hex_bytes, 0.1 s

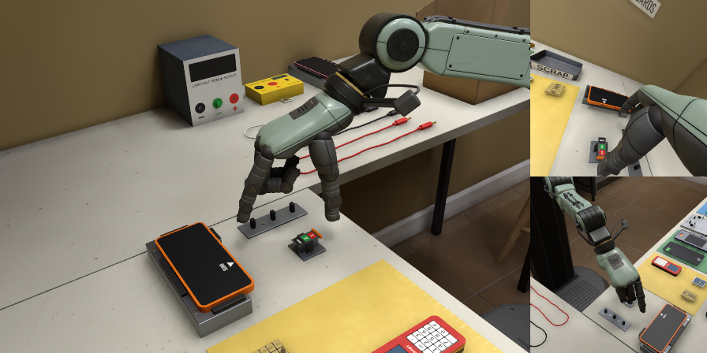R 8 396 554, -11 98 -17, -98 -14 -14, 73, tips 20 -7 149, 20 119 150, 8 52 89, -14 49 80. Camera 461, -3 52 85, 100 6 0

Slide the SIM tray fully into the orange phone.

7F37D97FF7EA84F89A65A80082E8048007CF7FF800800800800800800
